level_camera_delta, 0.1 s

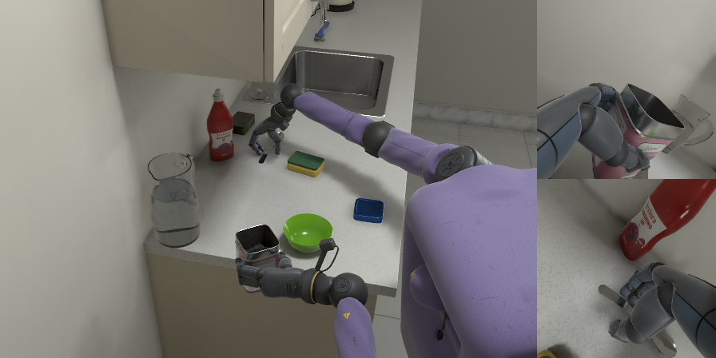R 1 907 1417, 16 99 -2, -93 15 34, 38, tips 17 13 105, 26 67 106, 7 67 106. L -15 784 812, -39 29 87, 91 0 41, 67, tips 16 0 106, 26 -83 106, 7 -83 106. Camera 929, 0 58 81, 100 0 0

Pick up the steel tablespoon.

R499504500500500500499t500500500i500500500m500500500 L500500500500500500486t502466497i500527497m500515500
